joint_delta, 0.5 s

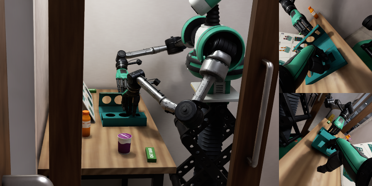R joints 33 66 -44 96 117 -73 -86, 389 -241 78, -4 20 -98, -12 97 21, 82, tips 15 -2 124, 21 96 125, 4 94 125, -12 97 122, -28 97 106. L joints 28 27 -46 113 53 -79 -29, 358 -2 58, 0 8 -100, -11 99 8, 15, tips 15 -32 125, 21 -61 126, 4 -62 125, -12 -62 121, -28 -65 109. Torso joints 299. Base. Camera 466 1771 699, -7 -95 -29, -100 6 6

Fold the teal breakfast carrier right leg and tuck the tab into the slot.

R443406504438562525415497t500502501i500496500m500500500r500498500l500497501 L497498492488489505497509t500500500i500482503r500500500l500499500 B500500500
